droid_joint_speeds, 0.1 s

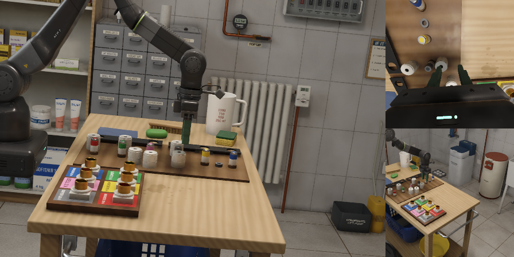R joints 6 45 74 -1 62 -6, 611 -126 956, -1 -1 -100, 0 -100 1, 40. Torso joints 476. Base. Camera 502 -1957 1447, 7 97 -24, 99 -4 10

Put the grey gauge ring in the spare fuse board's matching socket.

[-0.21, 0.36, -0.67, 0.00, 0.31, 0.21, 0.64, 0.000, 0.000, 0.000, 0.00]
